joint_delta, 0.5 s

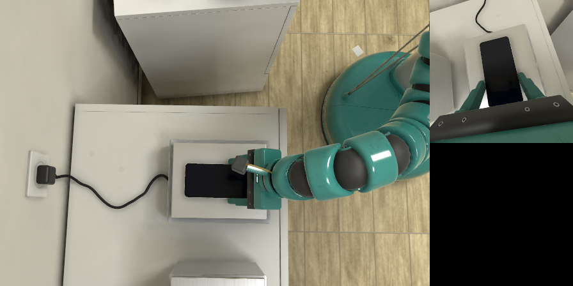R joints 13 13 -23 23 -63 -34 21, 728 -259 94, 37 -38 -85, -71 -70 0, 71. Torso joints 689. Camera 793 -256 941, -11 -10 -99, -72 70 0

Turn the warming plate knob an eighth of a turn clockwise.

R494500501502496499496521
